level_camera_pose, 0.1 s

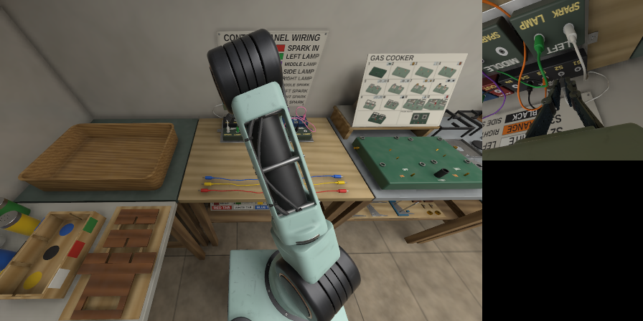R -30 481 730, 0 81 59, -100 0 0, 12. Base. Camera 565, 0 76 65, 100 0 0
R493620433500581559400500500012 B500500500

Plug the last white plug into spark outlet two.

R493622433500581559400500500000
